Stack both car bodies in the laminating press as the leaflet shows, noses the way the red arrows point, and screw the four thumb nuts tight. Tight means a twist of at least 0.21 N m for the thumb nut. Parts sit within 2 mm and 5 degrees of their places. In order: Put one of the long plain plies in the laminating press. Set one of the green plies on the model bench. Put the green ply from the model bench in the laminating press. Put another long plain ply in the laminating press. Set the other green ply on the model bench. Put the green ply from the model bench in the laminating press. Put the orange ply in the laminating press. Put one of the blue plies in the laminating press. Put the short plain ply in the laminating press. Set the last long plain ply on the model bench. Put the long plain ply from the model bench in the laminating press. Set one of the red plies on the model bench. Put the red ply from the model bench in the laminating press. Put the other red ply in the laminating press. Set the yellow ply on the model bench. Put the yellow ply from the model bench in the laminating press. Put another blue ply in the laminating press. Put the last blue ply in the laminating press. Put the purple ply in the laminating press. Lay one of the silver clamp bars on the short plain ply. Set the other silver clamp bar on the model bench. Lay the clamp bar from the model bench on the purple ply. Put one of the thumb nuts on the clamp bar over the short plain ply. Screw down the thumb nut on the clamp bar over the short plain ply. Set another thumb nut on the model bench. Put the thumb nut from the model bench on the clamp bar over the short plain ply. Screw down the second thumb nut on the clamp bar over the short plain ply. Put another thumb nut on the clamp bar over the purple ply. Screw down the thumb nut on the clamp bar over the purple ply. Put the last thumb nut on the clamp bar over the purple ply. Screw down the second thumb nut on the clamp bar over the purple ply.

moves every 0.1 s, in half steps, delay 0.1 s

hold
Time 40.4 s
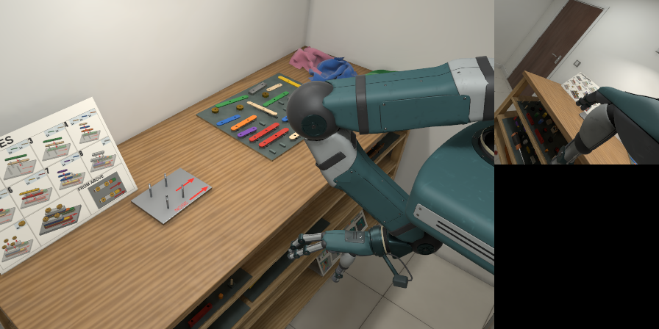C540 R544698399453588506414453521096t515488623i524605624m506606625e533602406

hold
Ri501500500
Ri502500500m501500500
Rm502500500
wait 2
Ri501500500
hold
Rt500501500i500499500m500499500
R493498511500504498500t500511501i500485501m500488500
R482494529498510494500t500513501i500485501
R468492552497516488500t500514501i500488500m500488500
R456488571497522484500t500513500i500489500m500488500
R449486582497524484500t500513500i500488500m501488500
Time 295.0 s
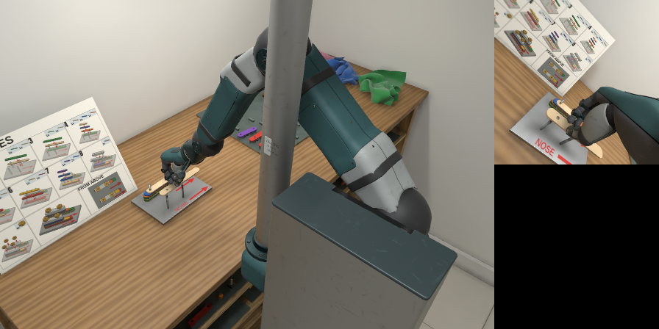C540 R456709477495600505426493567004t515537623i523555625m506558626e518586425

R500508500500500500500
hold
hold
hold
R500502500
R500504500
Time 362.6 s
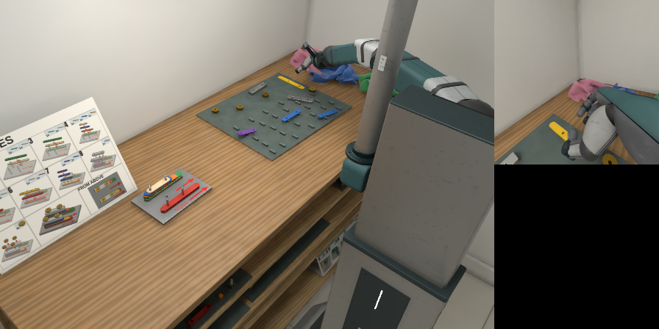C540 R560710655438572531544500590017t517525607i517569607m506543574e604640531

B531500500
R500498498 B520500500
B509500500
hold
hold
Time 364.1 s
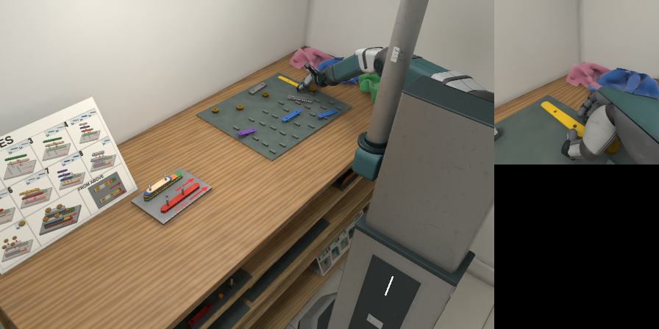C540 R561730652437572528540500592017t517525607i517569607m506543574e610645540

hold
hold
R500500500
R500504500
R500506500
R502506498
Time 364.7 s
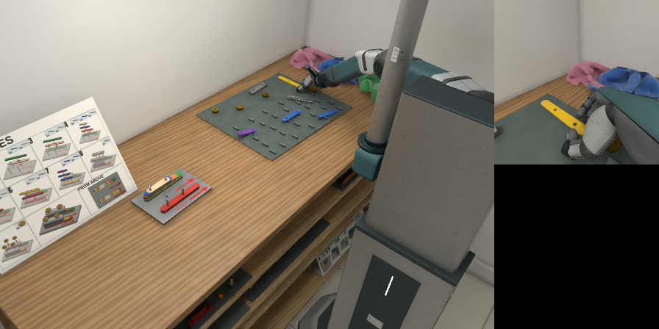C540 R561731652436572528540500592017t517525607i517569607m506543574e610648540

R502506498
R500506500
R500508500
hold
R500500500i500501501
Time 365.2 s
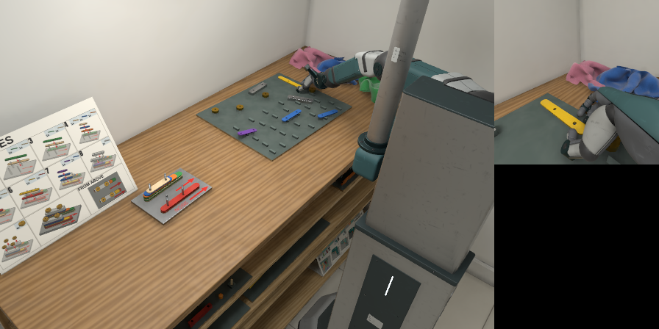C540 R561731652436572528540500592017t518525606i517569607m506543574e610648540

Rt499499500
hold
Rt499500500
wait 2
R500502500t500505500i500495500
R500504500
Ri500495500
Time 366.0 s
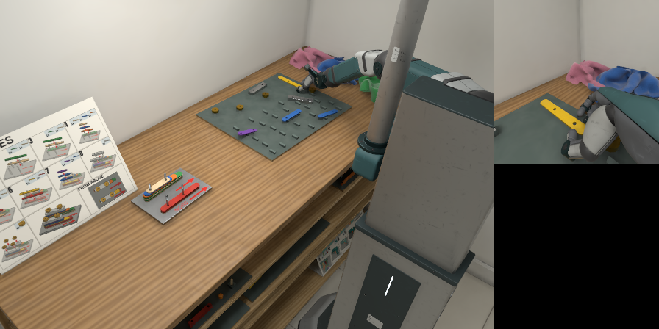C540 R561731652436572528540500592014t517526606i517567608m506543574e610648540

R500506498i500495500
Rt500502500i501495500
Rt500497500i501495500
Ri500495500
Rt500501499i500499499
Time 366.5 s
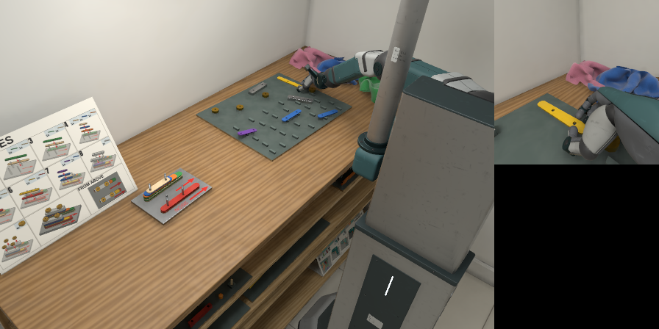C540 R561731652437572528540500592009t518529606i518562608m506543574e610648540

R498504498t500504499i500498498m500500497
Rt500507498i501496498
Rm500500497
Rm500500497
Rm500500497
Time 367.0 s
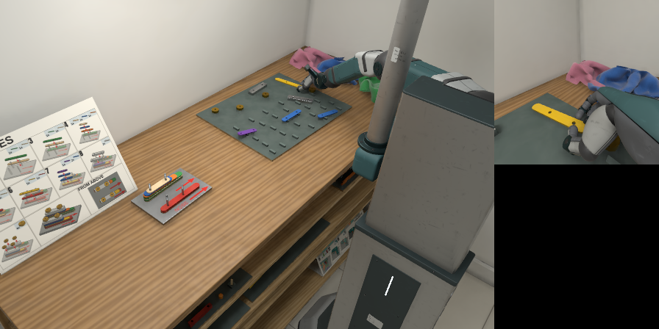C540 R561731652436572528540500592007t519530606i518561607m506544571e610648540

Rm500500497
hold
R500496500m500500497
R500486500
R498464500m500500497
R498434500t499501499i500496498m500501498
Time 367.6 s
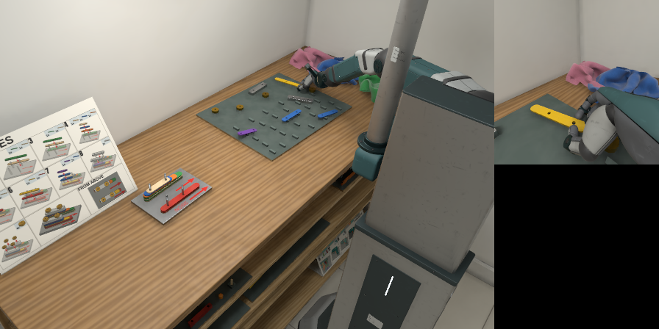C540 R561729652437572528540500592007t518531606i518562608m506544566e610646540

R501412494499496494500
R503404484497490485500m500500501
R503404470490482474500t500501499i501495498
R504410456486474463500t500502499
R505414450485466457500t500503498i501494497m500501499
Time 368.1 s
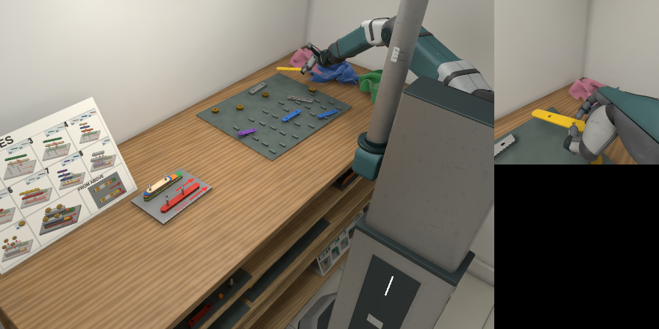C540 R562707648444581519532499595007t518531607i518561608m506544565e610622539

R503418448485462457500m500501498
R504420446483460458500t500504498i501494497
R504420446483460460500
R505420448482458462500
R505422448482456464500t500504497
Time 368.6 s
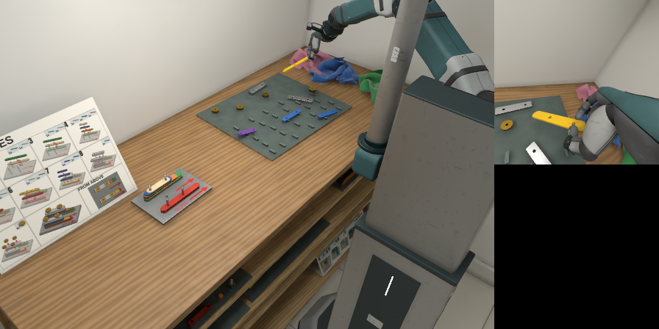C540 R565687633475597493499507600007t518531607i518561608m506545563e610601533

R503422448480454466500
R503422448479454468500
R504424446479452470500
R506426446479452472500
R506428446478450474500
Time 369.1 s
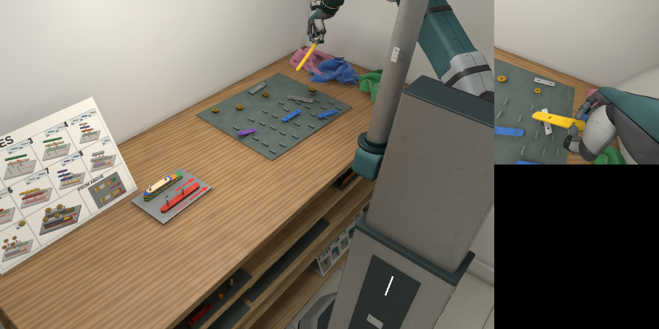C540 R568665617513595473461530587007t518531607i518561608m506545563e609592527

R503428448478450476500
R504434446478450478500
R506444444477450480500
R508458445477450482500
R507474446475450483500
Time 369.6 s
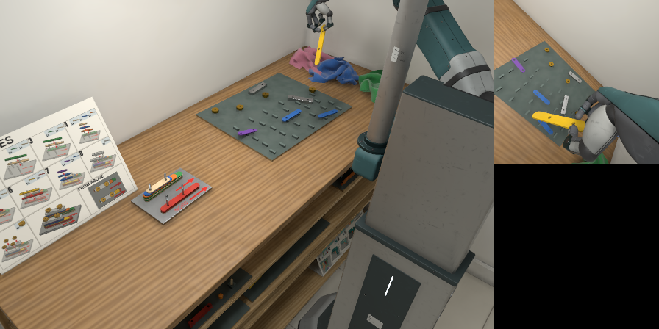C540 R570649603543584469436553555007t518531607i518561608m506545563e606593526

R507494446474448485500
R508510445474448487500
R508526445473450489500
R508540445471450491500
R510552445471450493500
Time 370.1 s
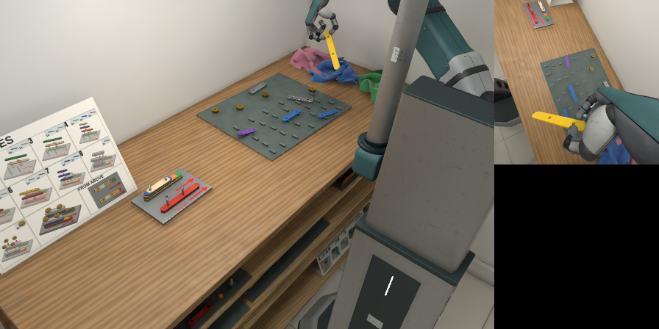C540 R572651591563574475427567513007t518531607i518561608m506545563e603593525

R510560445470450495500
R512564445470452497500
R512566445470452497500t499503498i501495498m500500499
R511566447468452498500i501494497
R511564447467454500500t499504497
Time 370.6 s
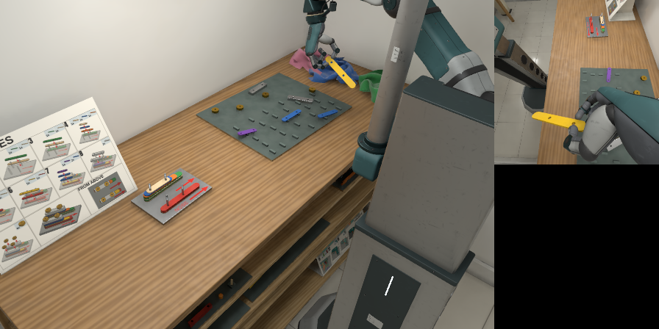C540 R575669575574566489436565458007t518531607i518561608m506545563e599594523

R513564448467454502500t500503498
R513564448465456504500t500502498i501495497
R513564448463458504500t500500499i501497498m500500501
R513564448462458506500m500500503
R513564448462458507500t499501499m500499503
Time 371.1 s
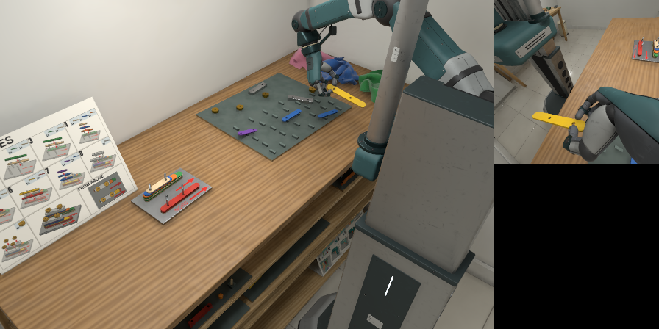C540 R577684563575566497457545422008t518530607i518561608m506545563e595598523

R515564448460460507500i500497499
R515562448460462507500i500496499
R513560450460464509500t500503498i501496498
R512552457464470508500i501495498m500501499
R510544465470478507500t500504497i501494497m500501498
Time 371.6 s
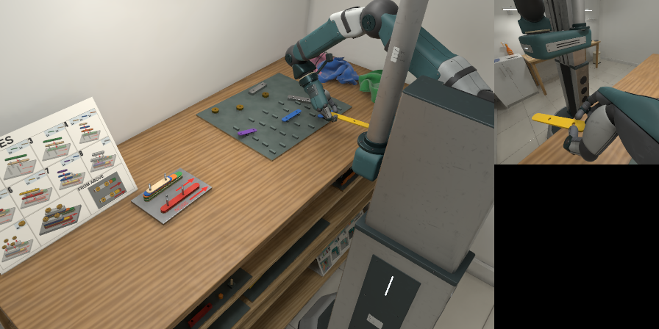C540 R580701549569572498486510401007t518531607i518561608m506544565e589606523

R508530479481486505500
R504512491491494503500t500502498i501495497
Rt499501499i500497499
Rm500499502
R500500500
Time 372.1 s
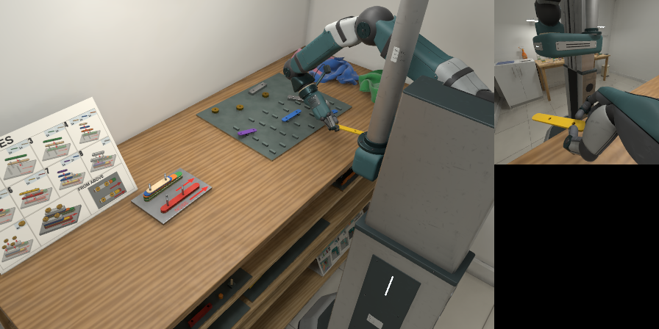C540 R581706545567574495495498400007t518531607i518561608m506545564e586611524

Ri501497498m500500502
hold
hold
hold
R494520499
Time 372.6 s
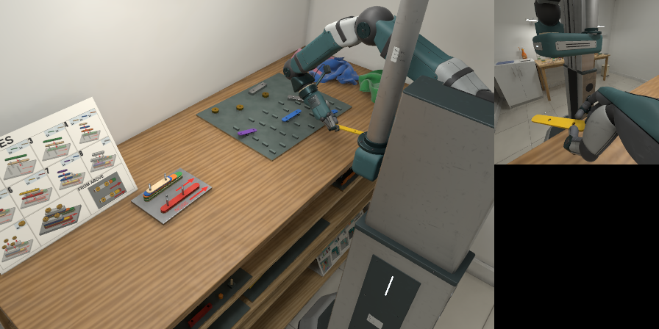C540 R581706545567574496495498400007t517531607i518561608m506544566e586611524

R488542498500498498500
R482560499
R480566498502498498500
R482562499502498498500t500501499i500496498m500500501
R482552499502498498500
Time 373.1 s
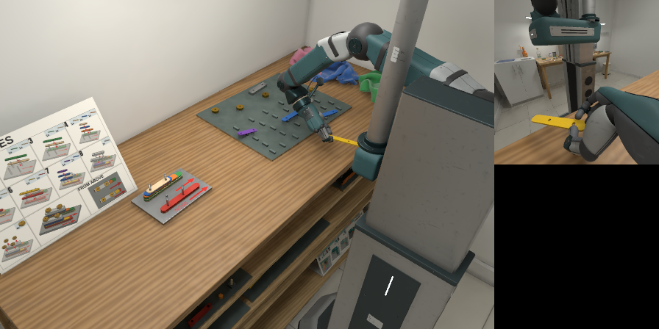C540 R577720545569572497497499400007t517531607i518561608m506545566e582626524

R482538499502496500500t501502498i501495498m500500499
R484528497t500501499i500497499
R486522498500496502500
R486520498500496500500m500500501
R486520498i501497498
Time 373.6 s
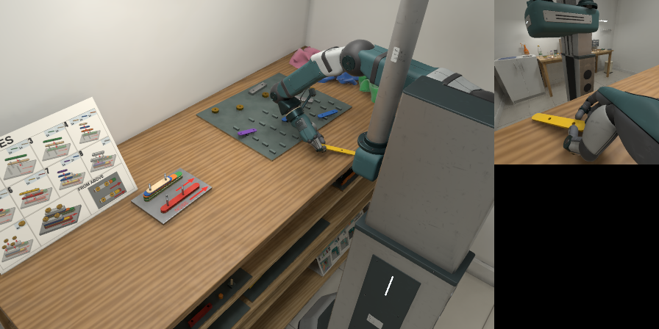C540 R572728545569572499500500400007t518531607i518561608m506545565e580636523

R486520498500496500500
R486520498
R486518500
R492512499502498500500
hold
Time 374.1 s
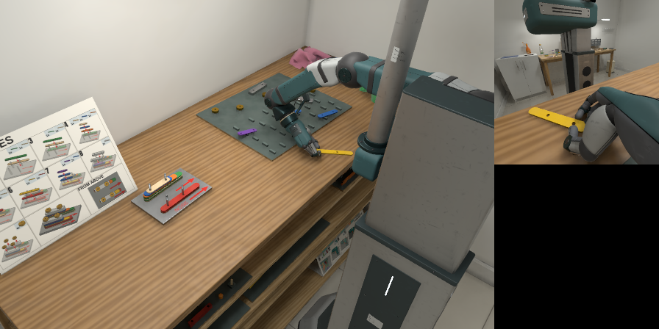C540 R569732545569572501502500400007t518530607i518561608m506545566e578643522

hold
hold
Rt500500499i500498499
Rt500499500i500499500
Rt500498500i500502500
Rt500495501i500505500
